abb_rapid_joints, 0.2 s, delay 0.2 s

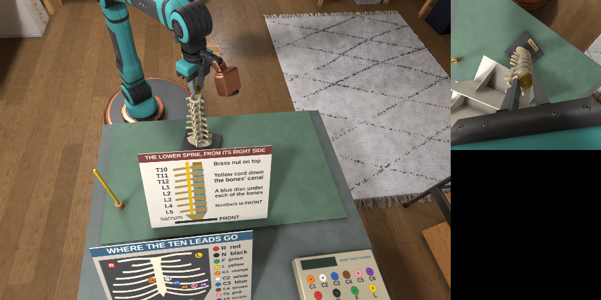R joints -76 3 78 0 99 -11, 205 593 361, -1 0 -100, -100 5 1, 24. Base. Camera 672 1024 989, -45 -29 -84, -60 80 4
MoveAbsJ [-76.3,2.8,77.7,0.3,99.3,-11.0], vmax, fine, tool0;
g_MoveTo 23.7;
Set_base [0.0,0.0,0.0];

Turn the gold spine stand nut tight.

MoveAbsJ [-76.4,2.8,77.6,0.0,99.7,47.4], vmax, fine, tool0;
g_MoveTo 19.3;
Set_base [0.1,0.1,0.0];
